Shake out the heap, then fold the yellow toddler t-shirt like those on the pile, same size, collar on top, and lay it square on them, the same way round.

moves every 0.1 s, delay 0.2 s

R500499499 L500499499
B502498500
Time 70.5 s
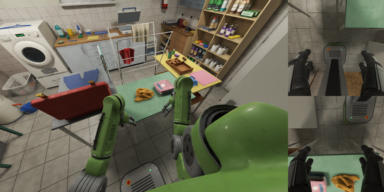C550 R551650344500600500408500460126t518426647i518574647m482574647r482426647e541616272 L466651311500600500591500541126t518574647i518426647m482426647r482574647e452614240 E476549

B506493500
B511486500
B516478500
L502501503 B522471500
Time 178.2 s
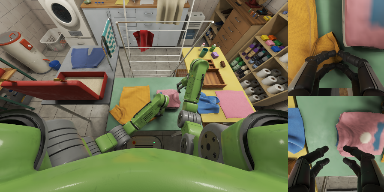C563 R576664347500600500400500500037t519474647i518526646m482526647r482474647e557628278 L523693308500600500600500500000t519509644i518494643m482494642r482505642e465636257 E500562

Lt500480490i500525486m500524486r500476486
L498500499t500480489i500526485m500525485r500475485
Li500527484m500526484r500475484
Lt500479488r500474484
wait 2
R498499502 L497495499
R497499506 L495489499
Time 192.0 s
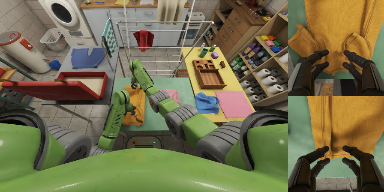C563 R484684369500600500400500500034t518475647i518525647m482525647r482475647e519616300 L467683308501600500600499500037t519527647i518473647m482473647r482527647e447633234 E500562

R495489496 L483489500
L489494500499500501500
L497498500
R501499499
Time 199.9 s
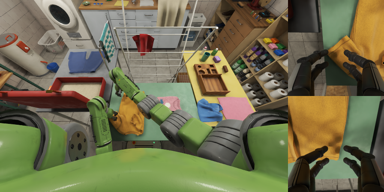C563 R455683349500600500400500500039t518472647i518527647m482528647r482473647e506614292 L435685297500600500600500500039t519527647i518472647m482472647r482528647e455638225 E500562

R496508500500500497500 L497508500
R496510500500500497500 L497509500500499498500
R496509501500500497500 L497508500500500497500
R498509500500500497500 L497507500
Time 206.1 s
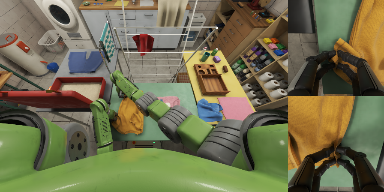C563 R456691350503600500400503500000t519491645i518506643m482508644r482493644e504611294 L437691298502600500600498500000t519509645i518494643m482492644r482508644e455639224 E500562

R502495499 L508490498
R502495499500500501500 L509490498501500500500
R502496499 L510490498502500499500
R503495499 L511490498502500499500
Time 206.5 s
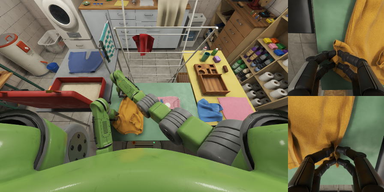C563 R456690350502600500400502500000t519491645i518506643m482508644r482493644e505613293 L439687298502600502600498500000t519509645i518494643m482492644r482508644e454639222 E500562

R504495499500500501500 L513490498502500499500
R504496499 L515490497503500499500
R505496499 L517491497503500498500
R506496499 L518493497503500498500
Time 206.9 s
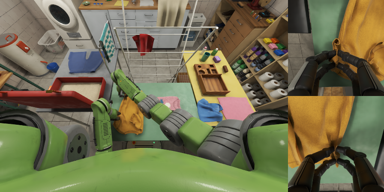C563 R457688350501600500400501500000t519491645i518506643m482508644r482493644e507615292 L445682297503600506600497500000t519509645i518494643m482492644r482508644e453638219 E500562

R506497499 L518494497
R505497499500500501500 L517496498502500499500
R506498499 L517498498503500498500
R506498499 L517499497503500498500
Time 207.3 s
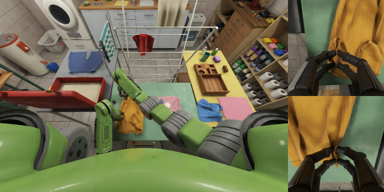C563 R459687350500600500400500500000t519491645i518506643m482509644r482493644e508616291 L452680297505599510600495500000t519509645i518494643m482492644r482508644e450637216 E500562

R506499499 L517500497503500498500
R507500499 L518501497503500498500
R507499499 L517501497503500498500
R507499499 L517501497502500498500
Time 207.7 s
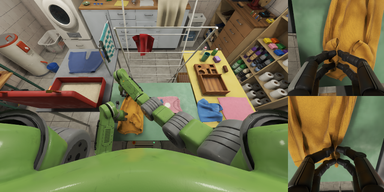C563 R461687350500600500400500500000t519491645i518506643m482509644r482493644e510618290 L458680296507599514600493500000t519509645i518494643m482492643r482508644e447637213 E500562

R507500499 L516501498502500498500
R508500499 L515501498503500498500
R508501499 L513502498
R507501499 L512502498502500499500
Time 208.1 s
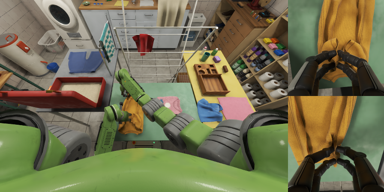C563 R464687350500600500400500500000t519491645i518506643m482509644r482493644e511619290 L465681295510598517600490500000t519509645i518494643m482492643r482508644e443637212 E500562

R506500499 L511504498502500499500
R506501499 L510505498502501499500
R505502499 L510505498
R505502499 L509506498501500499500
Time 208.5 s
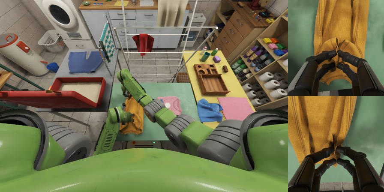C563 R466687350500600500400500500000t519491645i518506643m482509644r482493644e513621289 L470682295511597520599489499000t519509645i518494643m482492643r482508644e439636211 E500562

R505502499 L508507499502500498500
R504502499 L507506499502500498500
R503501499 L505503498
hold
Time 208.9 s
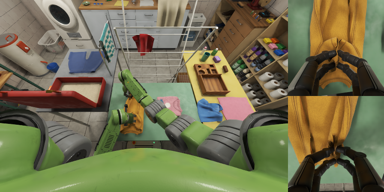C563 R468689350500600500400500500000t519491645i518506643m482509644r482493644e515622288 L474685295513597522599487499000t519509645i518494643m482492643r482508644e436636211 E500562

L501500499
hold
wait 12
R499501499 L503501499
R497502499 L505502499
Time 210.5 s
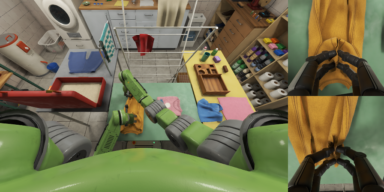C563 R468689350500600500400500500000t519491645i518506643m482509644r482493644e515622288 L474686295513597522599487498000t519509645i518494643m482492643r482508644e435636211 E500562

R496502500 L505502499
R497501500 L505502499
R499501499 L505502499
Rt500519489i500474485m500472483r500528483 L505501499t500481490i500524486m500527485r500473484
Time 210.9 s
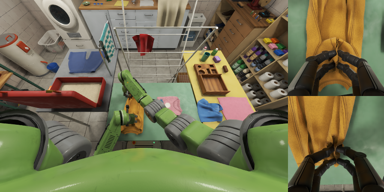C563 R467690350500600500400500500000t519491645i518506643m482509644r482493644e514621289 L476687295513597522599487498000t519509645i518494643m482492643r482508644e434637212 E500562

Rt500516492i500478489m500475487r500524487 L504500499t500483492i500521489m500523488r500477488
Rt500515492i500480489m500477488r500522488 L504500499t500485492i500519490m500521489r500478488
R502499499t500511495i500486493m500483492r500516492 L504500500t500489495i500513494m500515493r500484493
R503499499t500501499i500499500m500496499r500502499 L504499500t500499499i500501500m500503499r500497499
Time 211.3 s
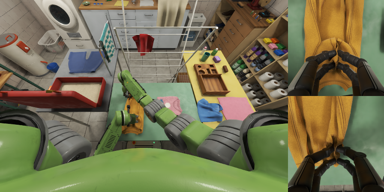C563 R467690350500600500400500500000t519491645i518506643m482509644r482493644e513621289 L477687295513597522599487499000t519508645i518494643m482492644r482508644e434637213 E500562

R505499499t500494501i500509503m500507502r500492502 L504499499t500508501i500490503m500492502r500508502
R505499499i500509503r500491502 L503499499t500507501i500490503m500492502r500508502
R505498499t500490502i500514503m500512502r500487502 L503499499t500511502i500486503m500487503r500513502
R505497499t500495501i500506501m500505501r500494501 L504499499t500504501i500494501m500494501r500506501
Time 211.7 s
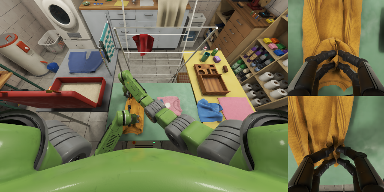C563 R468690350500600500400500500007t519488645i518510645m482511645r482490645e514621289 L479687295513597522599487498007t519513645i518490645m482489645r482511645e433637214 E500562

R506498499t500493500i500507500m500507500r500494500 L504499499t500506500i500493500m500493500r500507500
R506498499t500498500i500502500m500503500r500498500 L504498499t500502500i500498500m500497500r500502500
R506498499t500497500i500503500m500504500r500496500 L505497499t500504500i500496500m500495500r500504500
R505496500t500498500i500503500m500503500 L506496499i500497500
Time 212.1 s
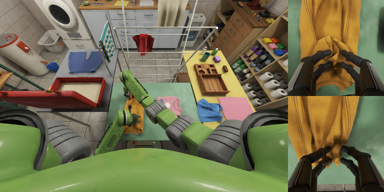C563 R470689350500600500400500500025t519480646i518520647m482520647r482480646e515622288 L480687295513597522599487499025t519521647i518480646m482480646r482521646e433637215 E500562

R506495500 L507495499t500503500i500496500m500497500r500504500
R506494499t500498500m500502500r500498500 L507493499t500502500m500498500
R507494498 L506492499t500502500i500498500m500498500r500502500
R507493499500499500500t500497500i500502500m500502500r500498500 L505492498t500502500i500498500m500498500r500502500
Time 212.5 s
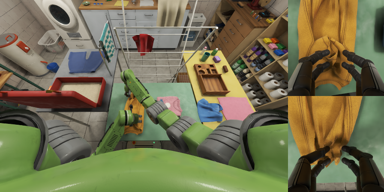C563 R472688350500600500400500500030t519477646i518523647m482523647r482477647e517623287 L482685295513597522599487499032t519524647i518476646m482476646r482524647e432638217 E500562

R508491499500497500500t500498500 L502492498499497500500
R509490499500495500500t500497500i500503500m500503500r500497500 L501491498498495500500t500502500i500498500m500498500r500502500
R510488499500494500500m500502500r500498500 L500490497497494500500m500499500
R510486498500494500500t500498500i500503500m500503500r500497500 L498489496497494500500m500499500
